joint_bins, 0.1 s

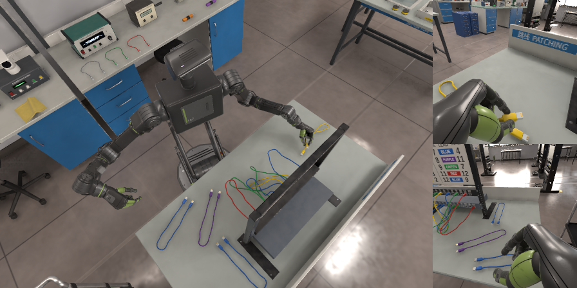R joints -7 57 48 103 104 -99 9, 329 -422 286, -12 62 -77, 98 17 -1, 14, tips 14 26 125, 15 67 126, 6 43 74, -10 40 66, -21 39 59. L joints -17 23 37 111 25 -56 61, 396 522 65, 60 -23 -76, -36 -93 -1, 2, tips 15 -35 124, 17 -58 125, 6 -45 63, -10 -43 56, -22 -42 51. Torso joints 449. Base. Camera 822 -199 1322, -47 18 -87, 45 89 -6

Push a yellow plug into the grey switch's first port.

128 128 128 128 128 128 128 38 128 128 128 128 128 128 128 128 128 128 128 128 128 128 128 133 119 129 132 110 122 138 0 128 128 128 128 128 128 128 128 128 128 128 128 128 128 128 128 128 128 128
